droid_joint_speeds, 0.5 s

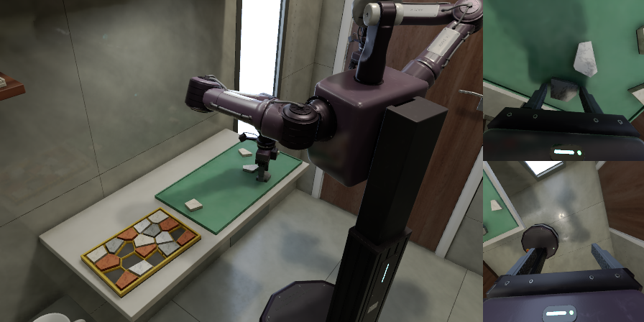R joints 8 133 6 123 -75 43 128, 355 -367 313, 0 0 -100, 0 -100 0, 110. L joints 94 28 -114 116 -68 -7 36, 362 84 31, 0 0 -100, 63 -78 0, 64. Torso joints 753. Base. Camera -572 862 908, 67 -48 -56, -56 -82 3

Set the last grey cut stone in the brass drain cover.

[0.00, 0.00, 0.00, 0.00, 0.00, 0.00, 0.00, 0.00, -0.01, -0.01, 0.00, -0.01, 0.00, 0.00, 0.01, 0.60, 0.000, 0.000, 0.000, 0.000]
